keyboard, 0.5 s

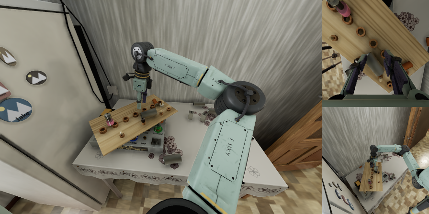R -107 329 460, -16 99 3, 13 0 99, 46. Base. Head 20 38. Camera 564, 0 62 79, 100 0 0

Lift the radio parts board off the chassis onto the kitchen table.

> a31 f12 s2 q18 l6
